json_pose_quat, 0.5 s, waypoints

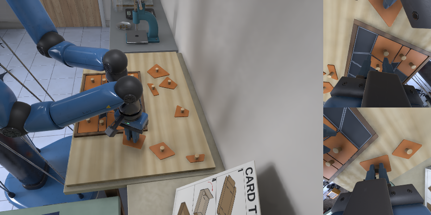R 467 -210 76, 0 0 -100, 86 -51 0, 14. L 430 -76 73, 0 0 -100, -98 -20 0, 35. Base. Camera 473 -619 682, 14 66 -74, 99 -14 6
{"right": {"position": [0.467, -0.210, 0.076], "rotation": [0.002, 0.868, 0.496, 0.001], "gripper": 0.014}, "left": {"position": [0.430, -0.076, 0.073], "rotation": [0.000, -0.776, 0.631, 0.001], "gripper": 0.035}, "base": [0.000, 0.000, 0.000]}

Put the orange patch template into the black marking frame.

{"right": {"position": [0.476, -0.139, 0.081], "rotation": [0.001, 0.988, 0.154, 0.000], "gripper": 0.000}, "left": {"position": [0.522, 0.026, 0.076], "rotation": [-0.001, -0.712, 0.702, 0.000]}}
